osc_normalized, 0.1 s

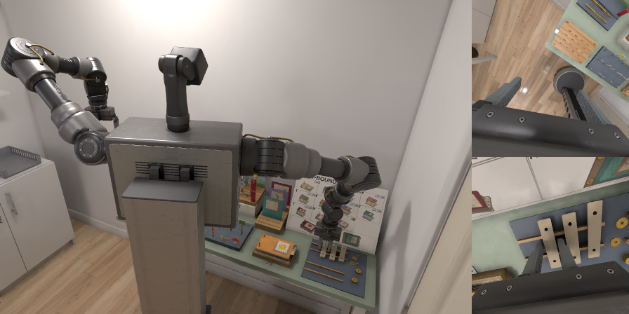R 345 -565 825, 0 0 -100, -33 -94 0, 30. L 424 436 1292, 0 0 -100, 0 -100 0, 110. Base. Camera -719 -216 1797, 89 6 -45, 8 -100 3

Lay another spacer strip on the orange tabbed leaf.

[-0.002, 0.001, -0.002, 0.000, 0.000, 0.000, 0.71, 0.000, 0.000, 0.000, 0.000, 0.000, 0.000, -1.00, 0.000, 0.000, 0.000]
